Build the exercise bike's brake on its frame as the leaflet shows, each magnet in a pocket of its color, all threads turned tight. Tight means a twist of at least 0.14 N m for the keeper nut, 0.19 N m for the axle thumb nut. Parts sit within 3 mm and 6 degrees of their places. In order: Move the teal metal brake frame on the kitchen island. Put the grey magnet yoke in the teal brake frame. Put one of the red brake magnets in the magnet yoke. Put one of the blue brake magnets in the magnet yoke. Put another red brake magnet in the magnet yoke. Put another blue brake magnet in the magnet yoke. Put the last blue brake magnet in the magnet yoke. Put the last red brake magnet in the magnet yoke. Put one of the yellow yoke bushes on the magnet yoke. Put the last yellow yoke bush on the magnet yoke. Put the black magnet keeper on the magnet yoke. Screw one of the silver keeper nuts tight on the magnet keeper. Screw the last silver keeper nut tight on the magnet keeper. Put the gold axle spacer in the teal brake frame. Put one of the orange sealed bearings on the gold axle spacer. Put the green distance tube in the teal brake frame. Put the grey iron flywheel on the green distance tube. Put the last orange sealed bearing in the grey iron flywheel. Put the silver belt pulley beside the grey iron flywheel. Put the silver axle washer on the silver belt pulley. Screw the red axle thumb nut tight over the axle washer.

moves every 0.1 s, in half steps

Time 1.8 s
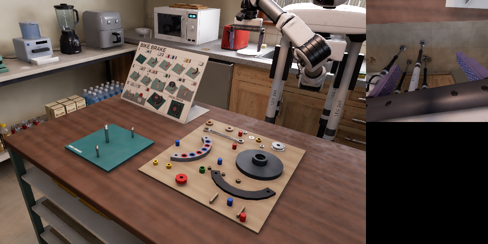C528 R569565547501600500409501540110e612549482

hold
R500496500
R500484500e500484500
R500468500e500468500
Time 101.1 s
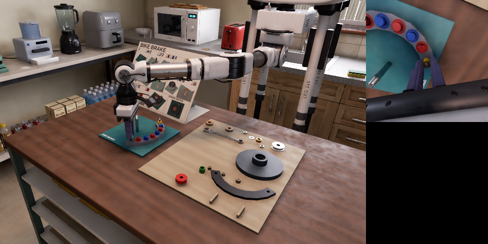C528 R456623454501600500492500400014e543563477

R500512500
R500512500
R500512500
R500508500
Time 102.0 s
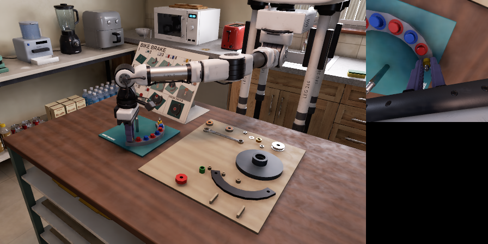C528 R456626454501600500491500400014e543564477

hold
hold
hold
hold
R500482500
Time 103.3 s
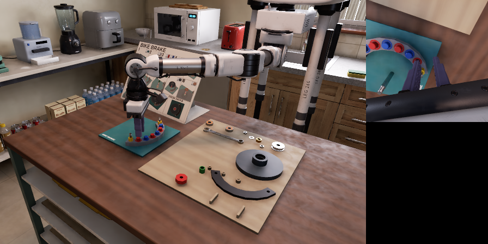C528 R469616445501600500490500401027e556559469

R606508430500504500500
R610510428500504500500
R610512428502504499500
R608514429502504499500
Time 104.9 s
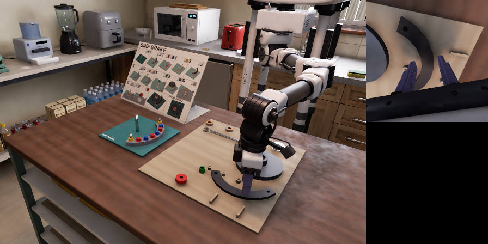C528 R547624392500600501479500402041e609562457

hold
hold
hold
R500510500
R500520500
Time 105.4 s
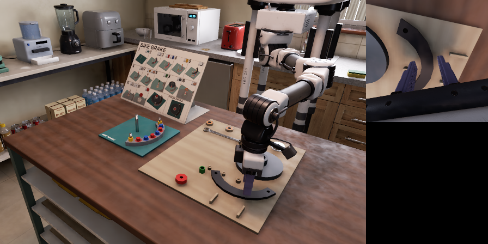C528 R547625392500600500479500402041e609563457

R500530500
R500530500
R500524500
R500514500
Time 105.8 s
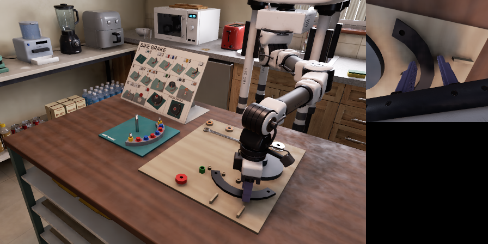C528 R547630392500600500479500402041e609566457

hold
hold
R500500500500500500460
hold
hold
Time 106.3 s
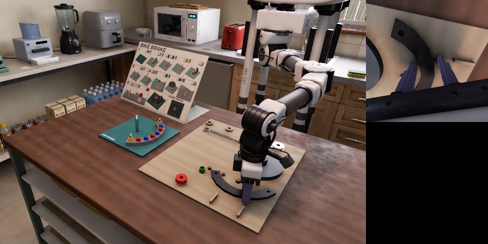C528 R547631392500600500479500402041e609566457

hold
hold
hold
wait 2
R500482500
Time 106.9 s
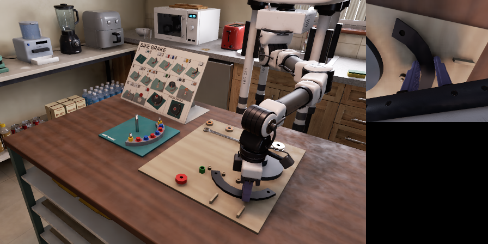C528 R547631392500600500479500402028e609566457

R499462503
R492436510500496500500
R483424521500488500500e501466502
R464438541500478500500e498472501
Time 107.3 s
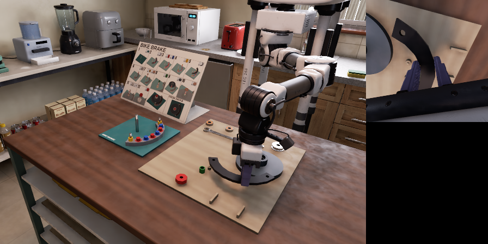C528 R545618395500600500485500401028e610560457

R448464559500468500500e498482501
R430484578502458499500
R420494589502452499500
R416500595500450500500
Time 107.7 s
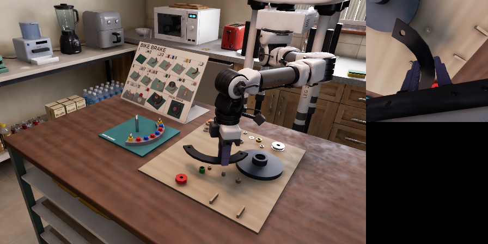C528 R530615412501600500516500401028e608557457

R414500596501448502500
R417500597501446502500
R415500598500446500500
R414500596500448500500
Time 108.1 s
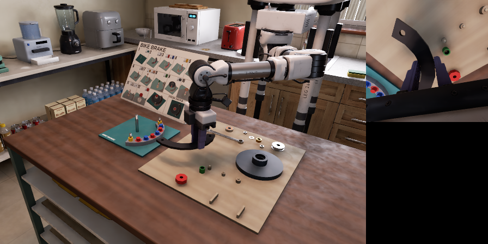C528 R512615432501600500552499414028e600555457

R414500596501448502500
R416500595501448502500
R417500597500448500500
R417498597500448500500
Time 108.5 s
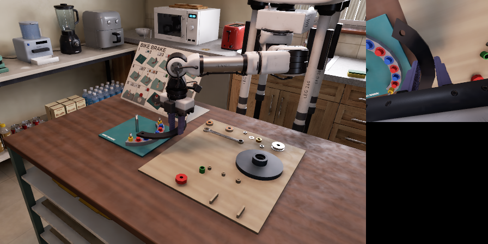C528 R495615453501600500580499440028e587553459

R419498592501450502500
R432502577501456502500
R447506562500466500500
R467510539500478500500
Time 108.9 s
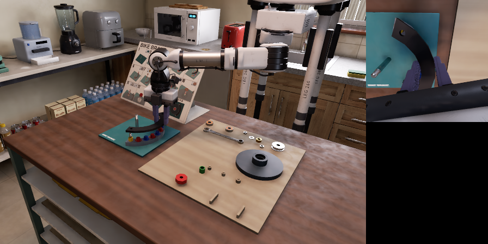C528 R482616468501600500594499465028e573551463

R481512522500490500500
R493508508501496502500
hold
hold
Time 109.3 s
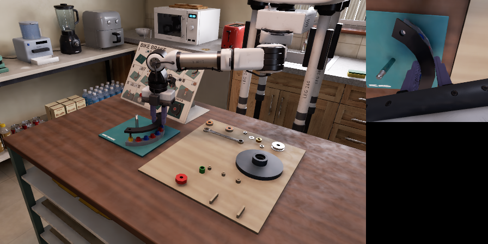C528 R481617470501600500595500468028e570552463

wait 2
R500502500
R499504498
R501508497
R502510499
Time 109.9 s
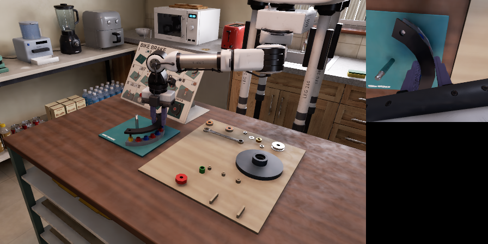C528 R481618470501600500595500468028e570553463

R500512500
R500510500
R500512500
R500514500
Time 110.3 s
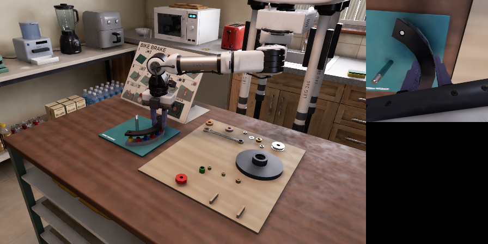C528 R481621470500600500595500468028e570554463

R500512500499500498500
R500510500
R500512500
R500500500500500500500
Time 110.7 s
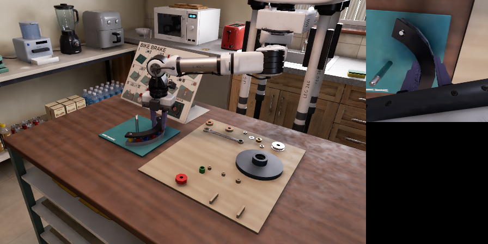C528 R481622470500600500595500468028e570555463

hold
hold
hold
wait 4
R498500501498500501500
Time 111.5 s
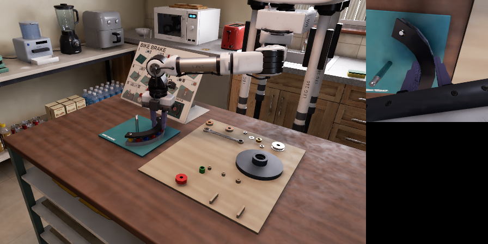C528 R481622470501600500595499468028e570554463

hold
R499502503
hold
R500502500
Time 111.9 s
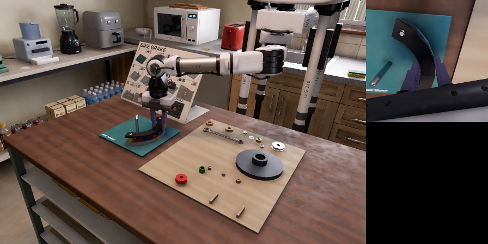C528 R481622470501600499595499468028e570554463

R500506500
R500508500
R500508500
hold
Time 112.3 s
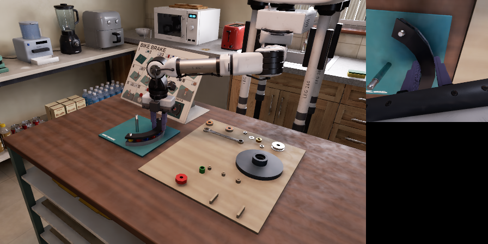C528 R481623470501600499595499468028e570555463

hold
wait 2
R498500501500500500510
R498500501500500500509
hold
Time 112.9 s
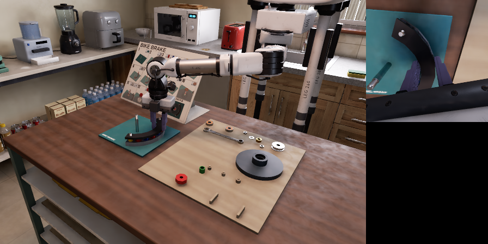C528 R480624470501600500595499468037e570555463

hold
hold
hold
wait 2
R502486499
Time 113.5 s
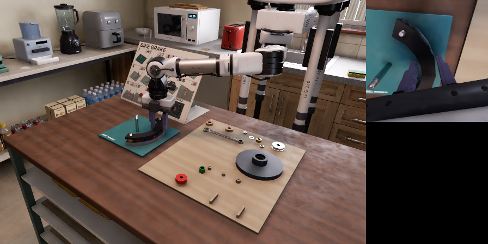C528 R480623470501600500595499468037e570555463

R504472500
R519472502500498500500
R539482504500494500490
R570494508500490500500
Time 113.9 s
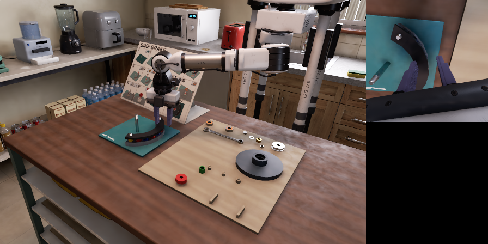C528 R486619471500600499596499471037e574552462

R595502512500488500500
R614508514502486499500
R626510515502484499500
R631512517502482499500
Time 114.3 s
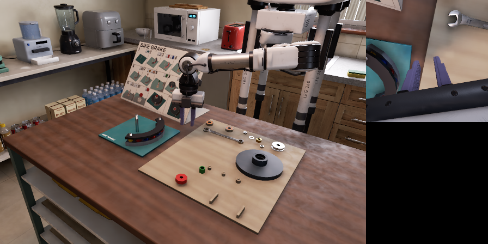C528 R511620473500600500598500481027e595549459

R631512517502482499500
R631512517502482499500
R631514517502484499500
R631512517501484497500e628496536
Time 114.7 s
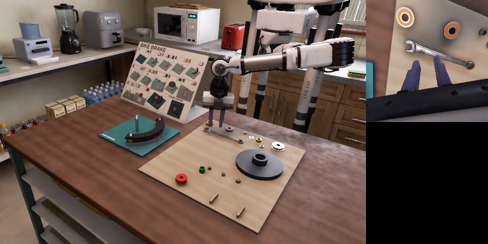C528 R538623477500600500600500493027e622546462

R628510516499482498500e627496548
R617506515500484500500
R601504514502486499500
R572504509501490497500
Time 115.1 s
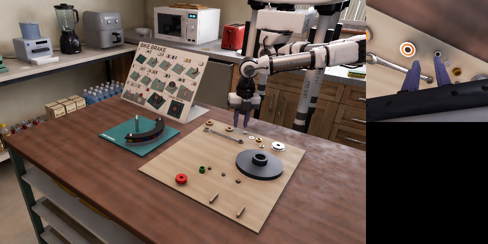C528 R561624480500600500600500505027e647545473

R545504506
R521502502
hold
hold
R500500500500498500500
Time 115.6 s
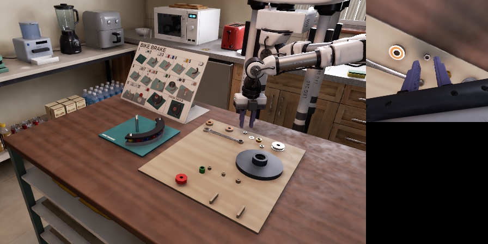C528 R565624480501600500600499505027e652545476

hold
hold
R500508500
R500518500
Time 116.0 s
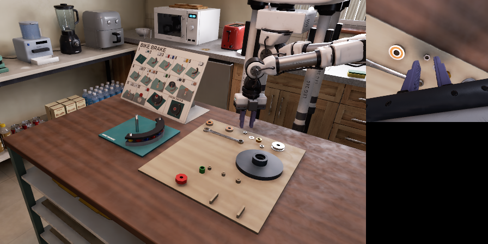C528 R565625480501600500600499506027e652545476

R500528500
R500530500
R500522500
R500514500
